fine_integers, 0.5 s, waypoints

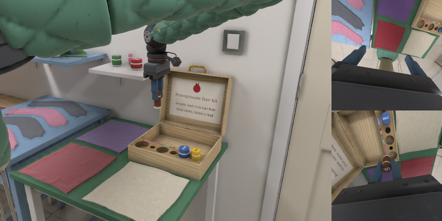R 710 -138 1022, 0 0 -100, -100 -1 0, 23. L 566 158 1184, 1 0 -100, 1 -100 0, 110. Base. Camera -117 -612 1337, 82 44 -37, 47 -88 1
70986,-13777,102190,22328,-22075,42,2309,56554,15784,118367,-31406,-137,-79,11000,0,0,0

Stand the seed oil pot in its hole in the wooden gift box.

68706,-21644,90325,22329,-22067,67,1601,56513,15649,118410,-31391,-139,-84,11000,1,-1,0
